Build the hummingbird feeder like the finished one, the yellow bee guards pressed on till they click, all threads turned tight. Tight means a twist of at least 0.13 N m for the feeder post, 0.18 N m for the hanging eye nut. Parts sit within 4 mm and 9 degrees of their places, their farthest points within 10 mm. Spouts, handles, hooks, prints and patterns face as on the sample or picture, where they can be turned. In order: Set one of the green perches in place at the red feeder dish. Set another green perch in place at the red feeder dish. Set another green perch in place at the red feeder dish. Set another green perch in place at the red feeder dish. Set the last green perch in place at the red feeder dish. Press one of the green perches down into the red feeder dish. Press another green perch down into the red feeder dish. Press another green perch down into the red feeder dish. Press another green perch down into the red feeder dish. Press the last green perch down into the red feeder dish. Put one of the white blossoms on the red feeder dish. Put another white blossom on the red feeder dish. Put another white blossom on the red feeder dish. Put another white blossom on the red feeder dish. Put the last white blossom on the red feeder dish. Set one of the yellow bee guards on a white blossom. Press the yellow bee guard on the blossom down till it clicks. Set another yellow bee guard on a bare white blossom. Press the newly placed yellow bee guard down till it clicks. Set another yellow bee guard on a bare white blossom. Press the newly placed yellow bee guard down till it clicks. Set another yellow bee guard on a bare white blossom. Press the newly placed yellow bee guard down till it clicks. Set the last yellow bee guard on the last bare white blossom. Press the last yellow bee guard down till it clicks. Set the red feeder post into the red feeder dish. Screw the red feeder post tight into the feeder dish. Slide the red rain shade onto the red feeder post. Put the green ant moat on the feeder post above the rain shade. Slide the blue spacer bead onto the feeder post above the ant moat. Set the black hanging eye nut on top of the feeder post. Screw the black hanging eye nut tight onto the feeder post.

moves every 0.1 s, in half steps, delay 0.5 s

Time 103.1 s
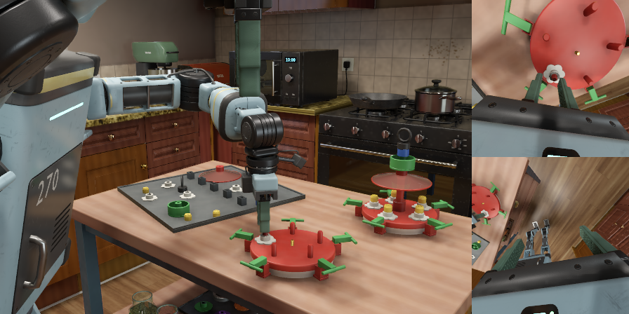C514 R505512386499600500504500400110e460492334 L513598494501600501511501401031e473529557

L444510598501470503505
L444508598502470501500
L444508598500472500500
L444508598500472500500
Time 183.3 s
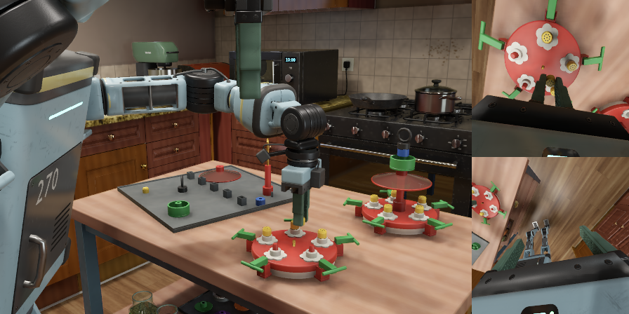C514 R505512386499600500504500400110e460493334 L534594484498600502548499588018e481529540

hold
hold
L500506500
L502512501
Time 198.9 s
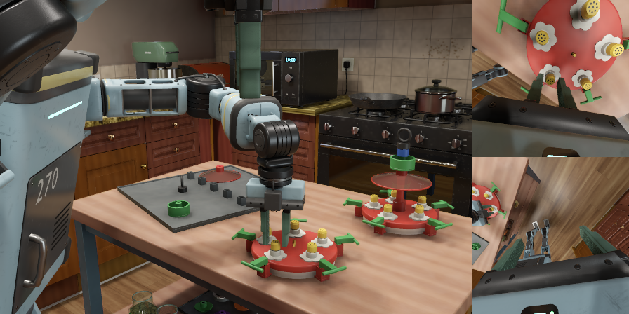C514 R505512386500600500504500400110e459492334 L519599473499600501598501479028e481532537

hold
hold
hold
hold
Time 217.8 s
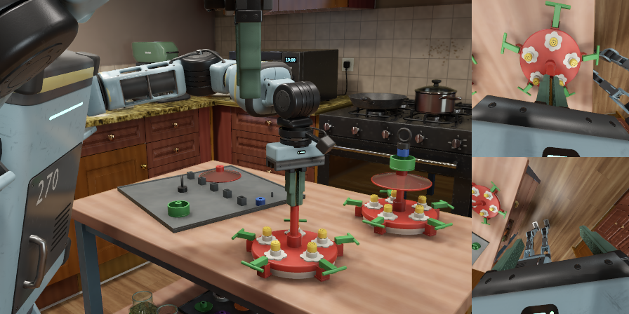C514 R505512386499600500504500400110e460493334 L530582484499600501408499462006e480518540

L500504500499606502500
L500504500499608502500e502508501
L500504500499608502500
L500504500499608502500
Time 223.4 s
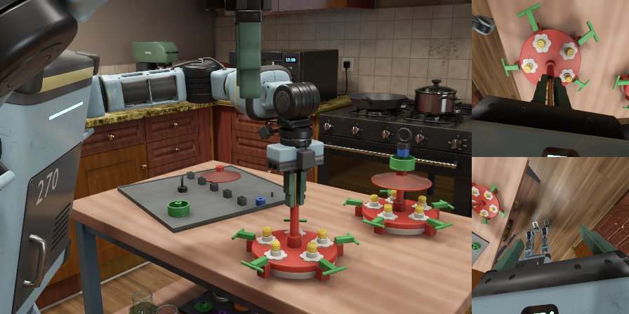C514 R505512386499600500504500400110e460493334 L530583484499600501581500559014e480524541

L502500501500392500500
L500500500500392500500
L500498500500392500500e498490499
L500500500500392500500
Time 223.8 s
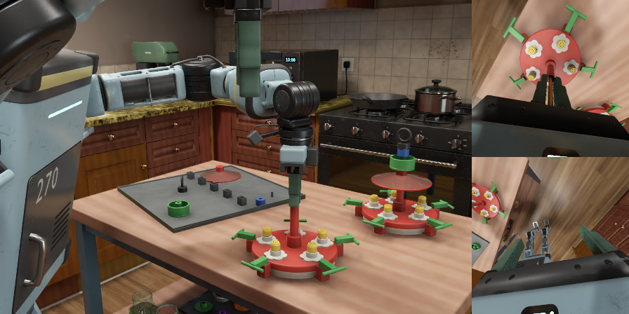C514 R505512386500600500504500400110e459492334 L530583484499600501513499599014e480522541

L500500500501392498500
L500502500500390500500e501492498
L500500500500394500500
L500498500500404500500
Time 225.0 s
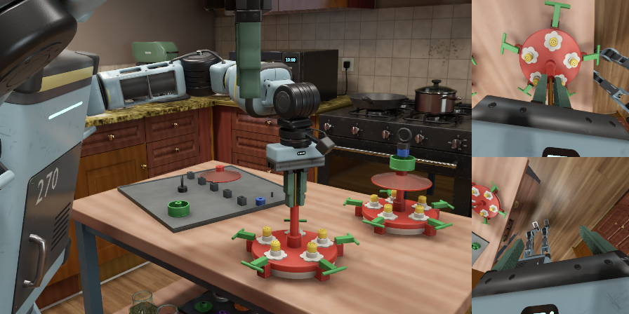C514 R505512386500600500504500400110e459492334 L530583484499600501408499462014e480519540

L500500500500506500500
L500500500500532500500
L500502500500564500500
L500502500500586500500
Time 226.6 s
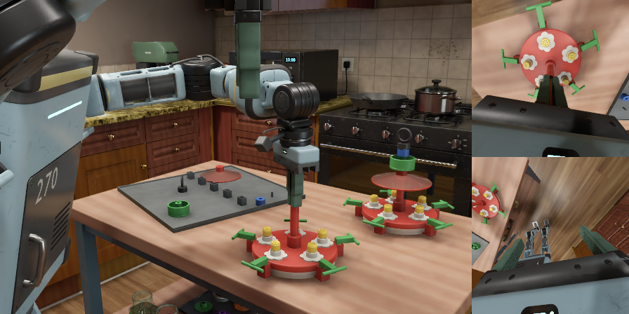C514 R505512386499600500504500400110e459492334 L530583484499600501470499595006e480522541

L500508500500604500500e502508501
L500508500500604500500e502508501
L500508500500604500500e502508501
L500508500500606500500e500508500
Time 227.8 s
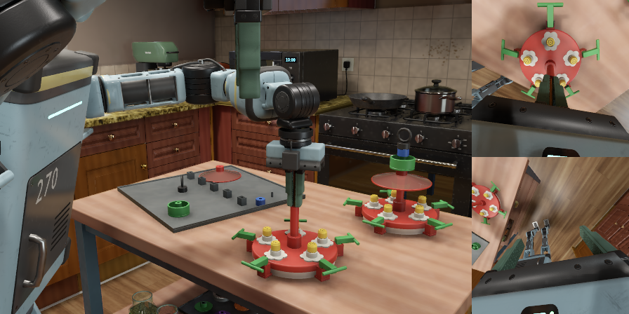C514 R505512386499600500504500400110e459492334 L530583484499600501590501456006e480524541

hold
hold
hold
L500510500500538500500
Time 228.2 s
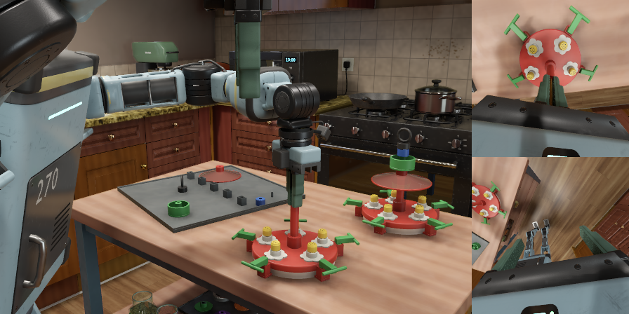C514 R505512386500600500504500400110e459493334 L530583484499600501539501408006e480525541

L500510500500578500500
L500510500500592500500e500504500
L500510500500588500500e500502500
L500510500500556500500
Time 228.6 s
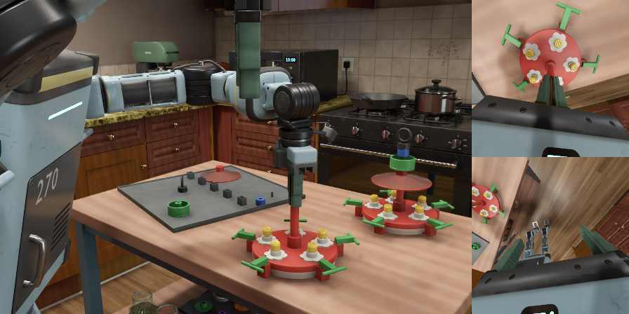C514 R505512386499600500504500400110e459493334 L530583484499600501525501403006e480525541

hold
hold
hold
L500510500500532500500
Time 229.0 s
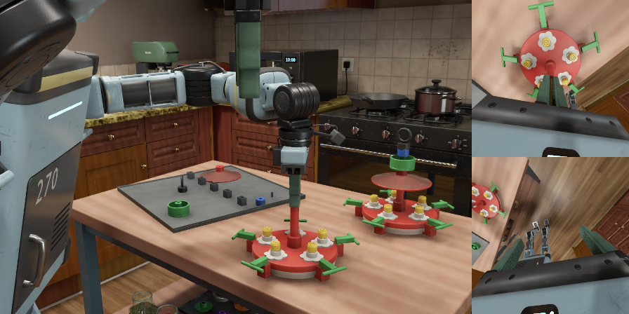C514 R505512386500600500504500400110e459492334 L530583484499600501473501404006e480526541

L500510500500558500500
L500510500500544500500
hold
hold
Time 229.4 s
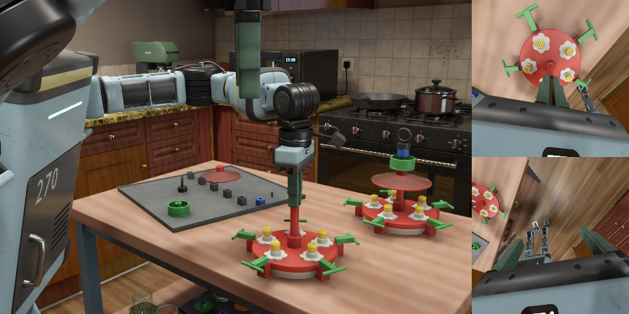C514 R505512386499600500504500400110e459492334 L530583484499600501457500410006e480526541

hold
L500504500
L500502500500500500510
L500500500500500500509
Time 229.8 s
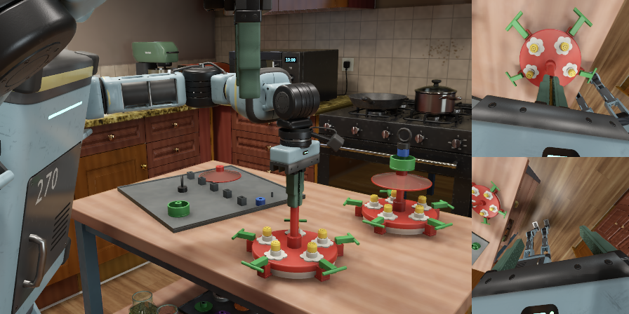C514 R505512386500600500504500400110e459492334 L530583484499600501433500425006e480527541

hold
hold
L500500500500494500500
L500500500500466500500
L500502500500436500500e500494500
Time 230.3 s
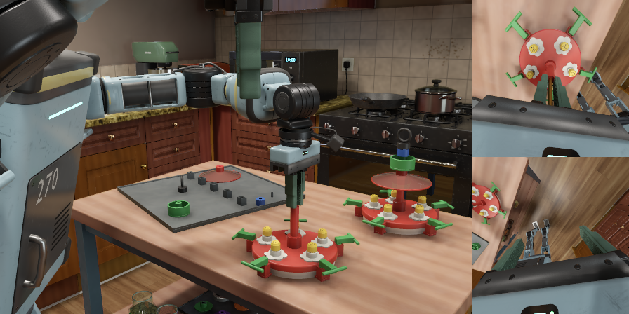C514 R505512386499600500504500400110e459493334 L530583484499600501433500426016e480527541

L500502500500414500500
L500500500500402500500
L500500500500396500500e500494500
L500502500500396500500
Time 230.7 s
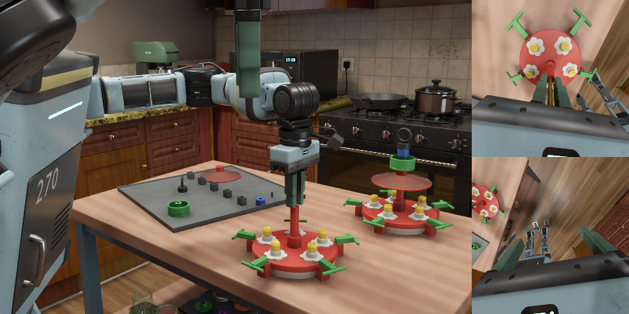C514 R505512386500600500504500400110e459492334 L530583484499600501436500423015e480527541

L500500500500396500500
L498500499500396500500e502496496
L500500500500394500500
L500500500500396500500
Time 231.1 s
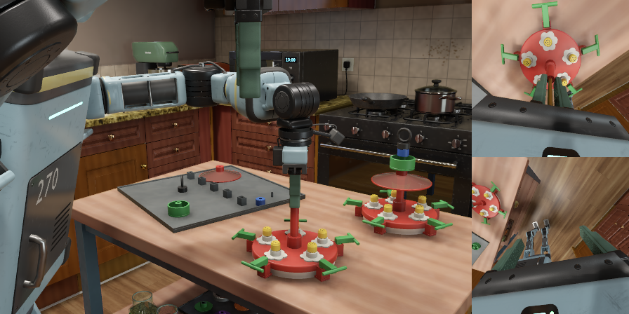C514 R505512386500600500504500400110e459492334 L530583484499600501497501400015e480526541

L500502500500396500500e501496498
L500502500500396500500
L500500500500394500500e501492498
L500500500500394500500
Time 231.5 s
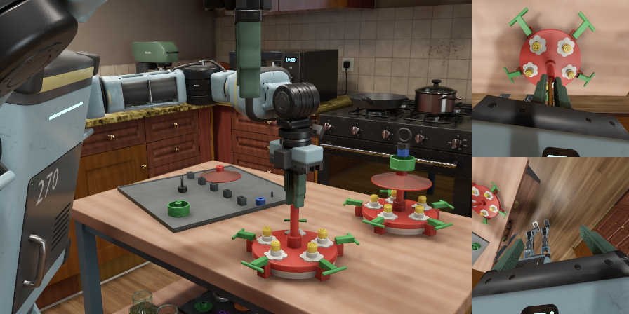C514 R505512386500600500504500400110e459493334 L530583484499600501567501426015e480525541

L500500500500396500500
L500500500500398500500e499494497
L500500500500406500500
L500500500500422500500
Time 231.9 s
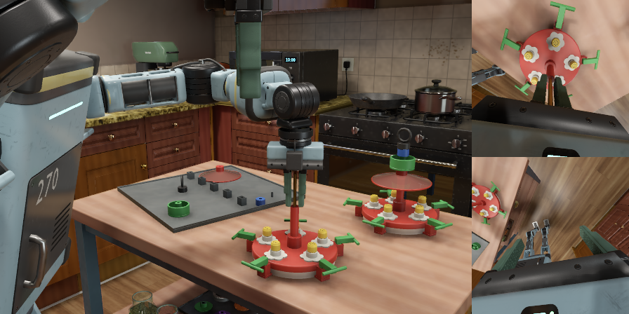C514 R505512386499600500504500400110e459492334 L530583484499600501600501495015e480524541

L498504499499454502500
L500500500500482500500
hold
L500500500500500500485
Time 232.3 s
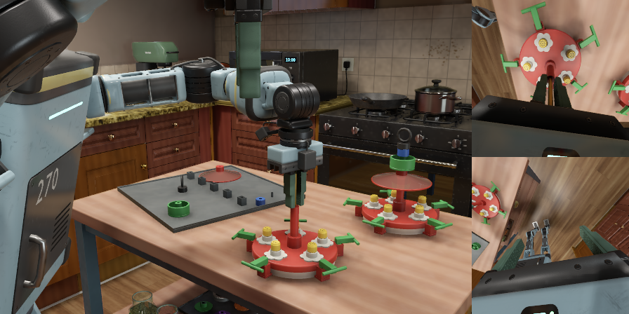C514 R505512386500600500504500400110e459492334 L530583484499600501576500565015e480523541

L500500500
hold
hold
hold
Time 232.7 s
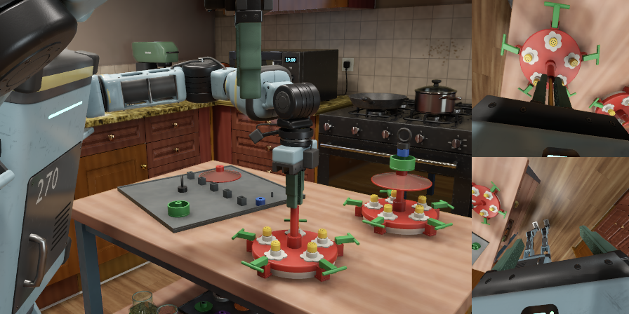C514 R505512386499600500504500400110e459492334 L530583484499600501554500584015e480523541

L500504500
L500506500500508500500
L500508500500540500500e500500500
L500510500500574500500e502502501
L500510500500590500500e502506501
L500510500500588500500e501508503
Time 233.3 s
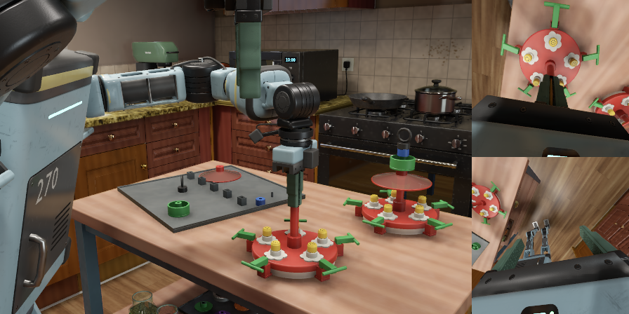C514 R505512386499600500504500400110e459492334 L530583484499600501554500584006e480523541

L500510500500558500500
hold
hold
hold
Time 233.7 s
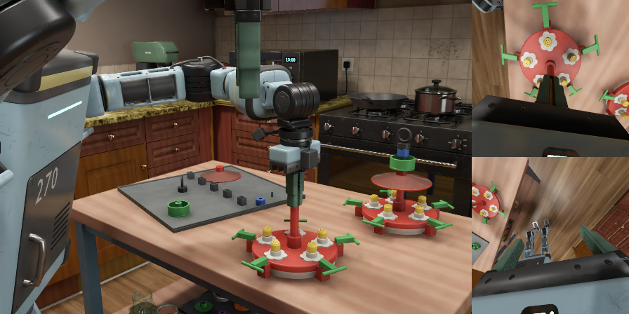C514 R505512386500600500504500400110e459492334 L530583484499600501575500566006e480523541

L500510500500540500500
L500510500500580500500
L500510500500596500500e500506500
L500510500502590501500e497502501
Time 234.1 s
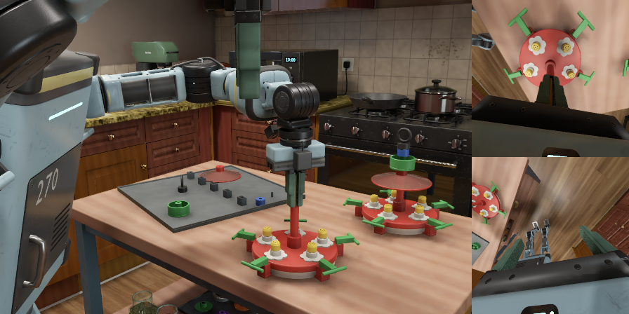C514 R505512386499600500504500400110e460493334 L530583484499600501595500530006e480523541

L499510502502558501500
L500508500500522500500
hold
hold
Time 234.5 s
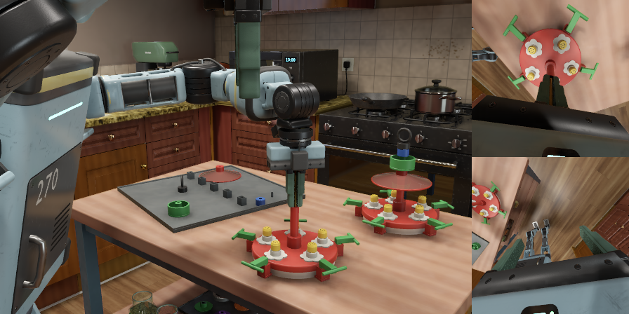C514 R505512386500600500504500400110e460493334 L530583484499600501600501503006e480524541

L500510500500540500500
L500510500500578500500
L500510500500594500500
L501510503500590500500e500504500
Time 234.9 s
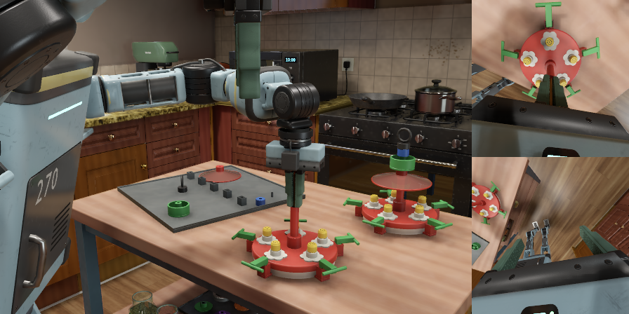C514 R505512386499600500504500400110e459493334 L530583484499600501592501462006e480524541

L502510501500558500500
hold
hold
hold
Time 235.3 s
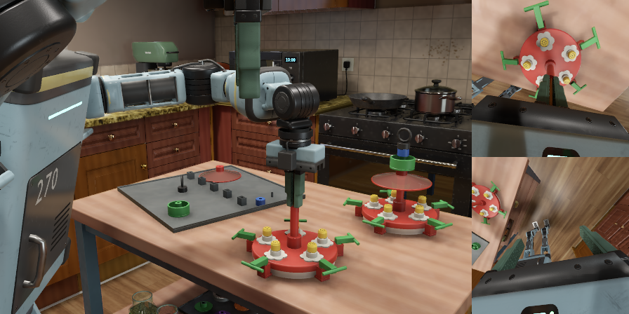C514 R505512386500600500504500400110e459493334 L530583484499600501579501438006e480525541

L500510500499540502500
L500510500499580502500
L502510501500596500500e502504501
L502510501500590500500e500502500
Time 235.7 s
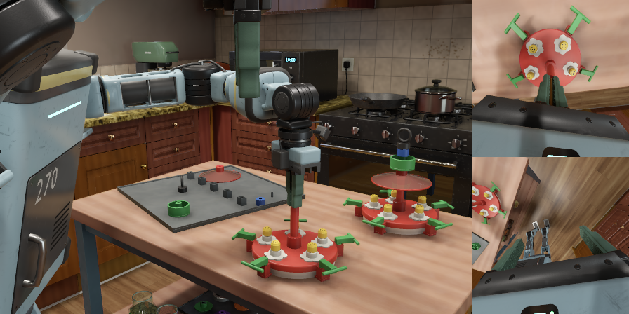C514 R505512386500600500504500400110e459492334 L530583484500600501546501411006e480525541

L500510500500558500500
hold
hold
hold
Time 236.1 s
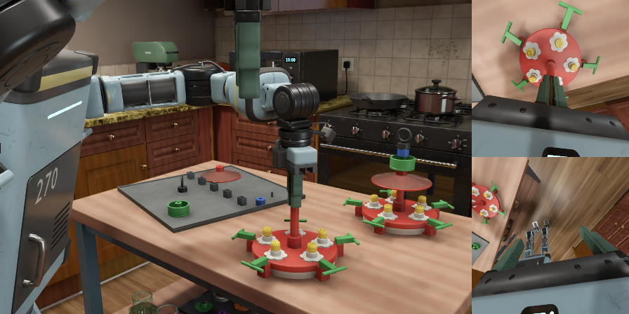C514 R505512386500600500504500400110e459492334 L530583484499600501520501402006e480526541

L500510500500530500500
L500510500500558500500
L500510500500570500500
L500510500500566500500
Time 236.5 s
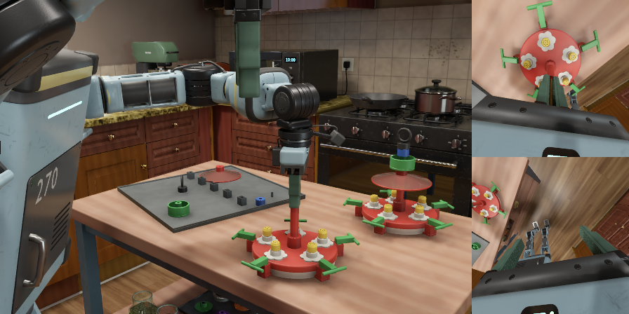C514 R505512386500600500504500400110e459492334 L530583484499600501478501402006e480526541

L503510499500544500500e501500498
hold
L501510498
hold
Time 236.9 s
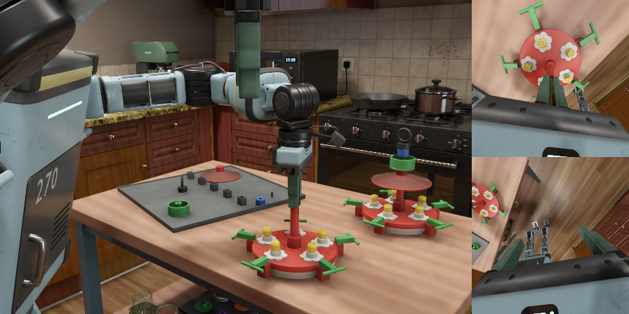C514 R505512386500600500504500400110e459492334 L530583484499600501459500409006e480526541

L501508498
L501506498
L501502498500502500510
L501500498500502500508
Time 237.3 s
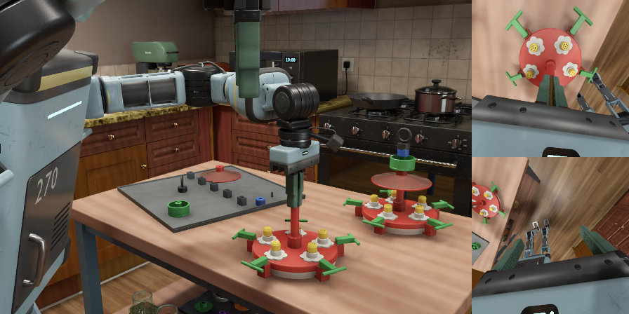C514 R505512386500600500504500400110e459492334 L530583484499600501433500426006e480526541

hold
hold
L500500500500494500500
L500500500500466500500
L500500500500436500500
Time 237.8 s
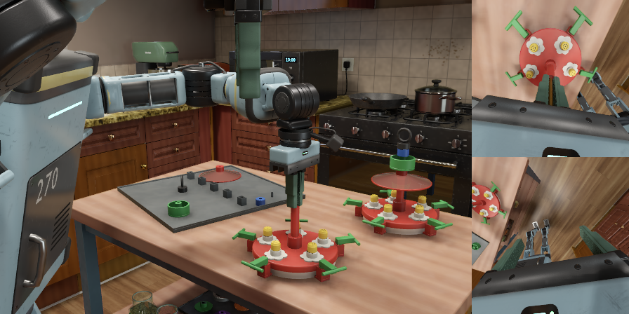C514 R505512386499600500504500400110e459492334 L530583484499600501433500426015e480526541

L500502500500414500500e500496500
L499502502500402500500
L500500500500396500500
L500500500500396500500e501494498
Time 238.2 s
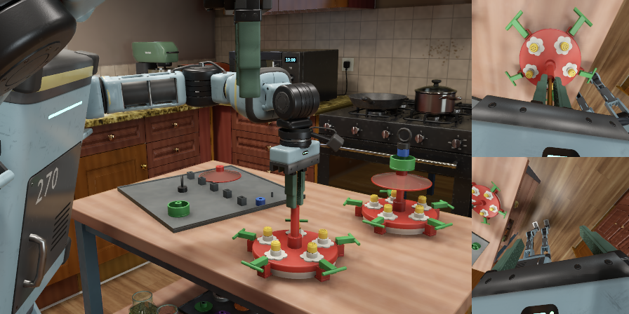C514 R505512386500600500504500400110e459492334 L530583484499600501436500423014e480526541

L500502500500396500500
L500500500500396500500
L500502500500394500500e501496498
L500500500500396500500
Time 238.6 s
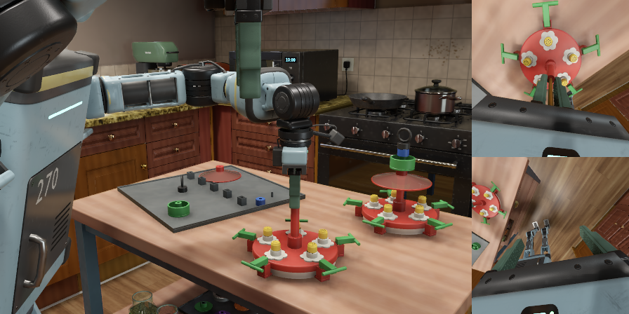C514 R505512386499600500504500400110e459492334 L530583484499600501496501400014e480526541

L500500500500396500500
L500500500500396500500e501496498
L500502500500394500500
L500500500500394500500e501492498
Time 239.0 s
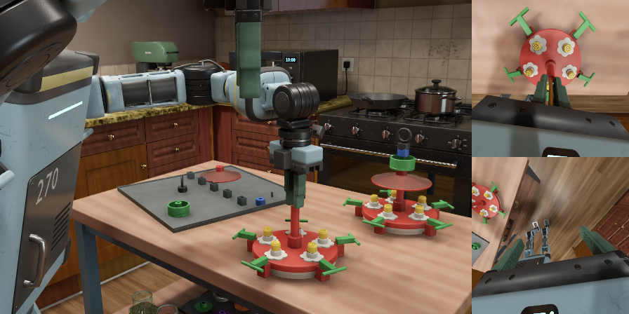C514 R505512386500600500504500400110e459492334 L530583484499600501567501426014e480525541

L500500500500396500500
L500500500500398500500
L500502500500406500500e501496498
L500502500500420500500
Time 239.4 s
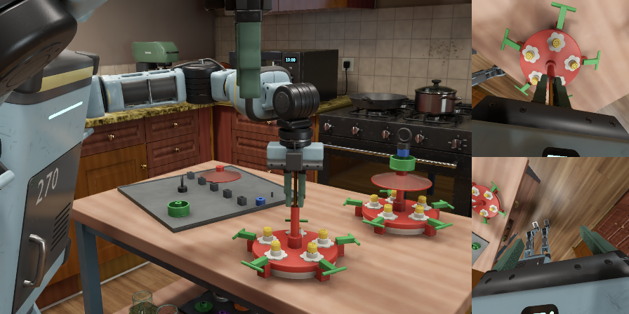C514 R505512386499600500504500400110e459492334 L530583484499600501600501494014e480524541

L500500500500454500500
L500500500500484500500
hold
L500500500500500500486
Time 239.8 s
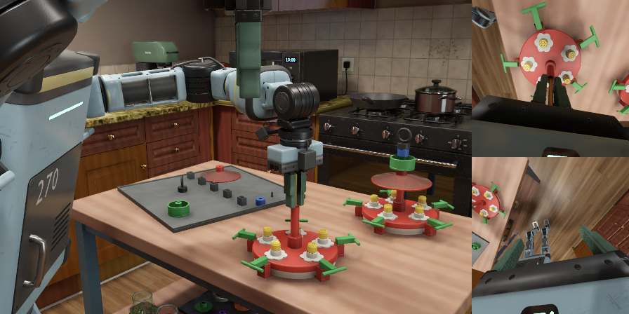C514 R505512386500600500504500400110e459493334 L530583484499600501576500565014e480523541

hold
hold
hold
hold
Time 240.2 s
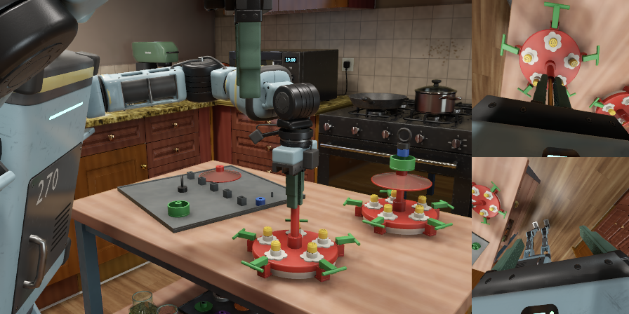C514 R505512386500600500504500400110e460493334 L530583484499600501554499584014e480523541

L500504500
L500506500500506500500
L500508500500540500500
L500508500500576500500e500504500
L500508500500592500500e500504500
L498508499502588501500e500506500
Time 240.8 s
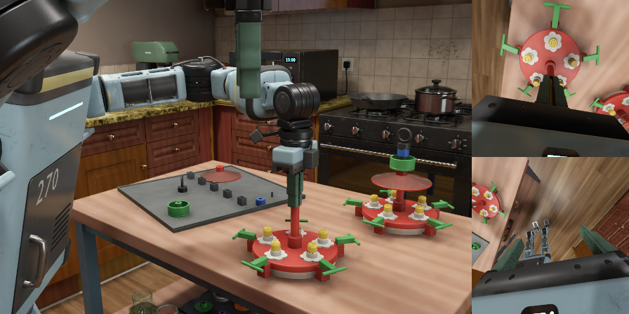C514 R505512386499600500504500400110e460493334 L530583484499600501554500584006e480523541

L498508499502558501500e501506498
Le500504500
hold
hold
